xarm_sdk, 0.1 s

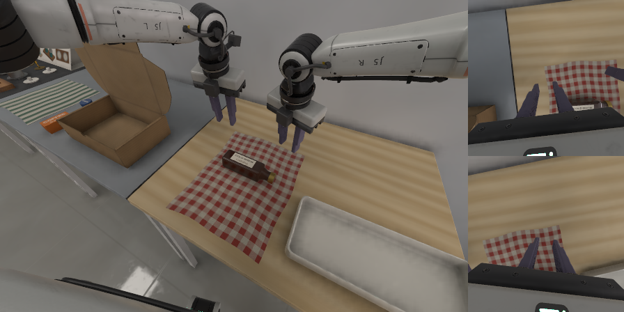R 565 -61 69, 22 -13 -97, -60 -80 -3, 36. L 606 141 99, 21 -6 -97, -24 -97 1, 36. Base. Camera 148 17 433, 67 14 -73, 21 -98 0
right.set_servo_cartesian([564.8, -60.6, 69.2, -178.1, -14.9, -37.3])
right.set_gripper_position(236)
left.set_servo_cartesian([606.5, 141.3, 99.0, 179.6, -12.9, -14.1])
left.set_gripper_position(241)
base.move(0.0, 0.0, 0.0)

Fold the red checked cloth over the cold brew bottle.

right.set_servo_cartesian([578.7, -81.8, 65.7, -179.3, -16.7, -24.4])
left.set_servo_cartesian([640.0, 112.7, 68.8, 179.9, -16.1, -17.0])
